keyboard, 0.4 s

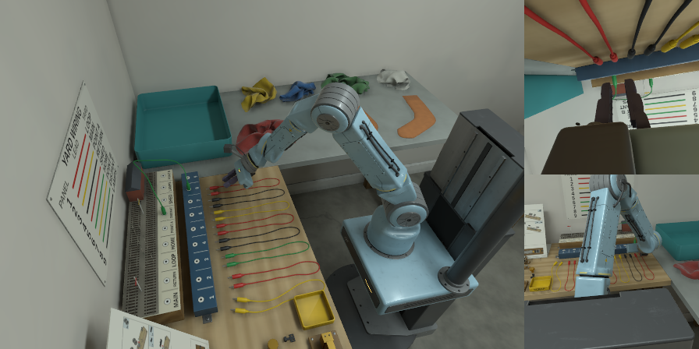R -121 807 815, -79 59 -18, 23 1 -97, 17. Base. Camera 865, 0 69 72, 100 0 0

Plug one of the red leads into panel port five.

> a28 f28 s5 k1 q1
